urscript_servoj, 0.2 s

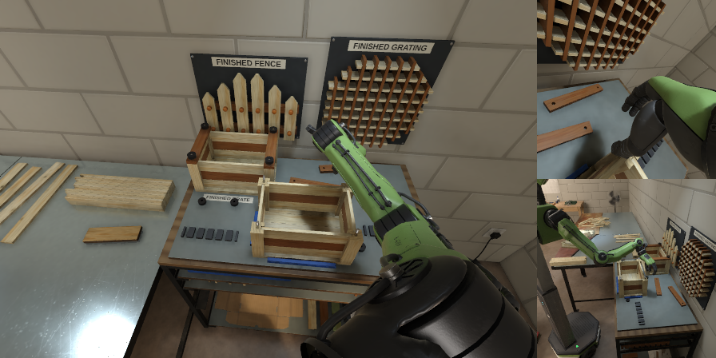R joints 19 45 78 -94 84, 464 -598 1065, 4 -10 -99, -12 -99 10, 54, tips 15 12 125, 24 81 125, 6 82 126, -10 41 66. Torso joints 894. Base. Head -35 47. Camera 116 -46 1649, 56 -39 -73, -58 -82 0
servoj([0.3339, 0.7833, 1.3546, -1.6374, 1.4606])
rq_move(112)
set_thumb([0.015, 0.012, 0.125])
set_index([0.024, 0.081, 0.125])
set_middle([0.006, 0.082, 0.126])
set_ring([-0.010, 0.041, 0.066])
set_torso([0.894])
set_base([0.000, 0.000, 0.0000])
set_head([-0.6135, 0.8189])

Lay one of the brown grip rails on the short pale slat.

servoj([0.4048, 0.7566, 1.2541, -1.5350, 1.2754])
set_thumb([0.015, 0.013, 0.125])
set_index([0.024, 0.081, 0.126])
set_middle([0.006, 0.081, 0.126])
set_ring([-0.010, 0.041, 0.065])
set_base([0.000, 0.000, 0.0002])
